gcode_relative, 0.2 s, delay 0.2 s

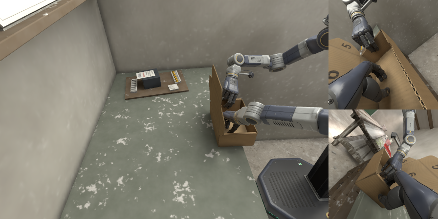R 539 -127 900, 38 22 -90, 0 97 24, 13, tips 15 36 123, 23 65 125, 5 64 125, -10 43 56, -22 42 51. L 562 25 869, 24 -1 -97, -11 99 -4, 25, tips 15 -27 124, 24 -68 125, 6 -66 125, -10 -40 67, -22 -39 59. Base. Camera 793 697 1575, 7 -77 -64, -100 -2 -9

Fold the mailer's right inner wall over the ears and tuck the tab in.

T1 G91 G1 X0.4 Y-1.0 Z1.2 A3.4 B0.0 C-0.1 S0.3
T1 M100 (thumb) -0.8 -0.9 0.7
T1 M100 (index) -0.1 -1.0 -0.6
T1 M100 (middle) -0.5 -1.0 -0.7
T2 G91 G1 X0.0 Y0.0 Z0.0 A0.0 B0.0 C0.0 S26.0
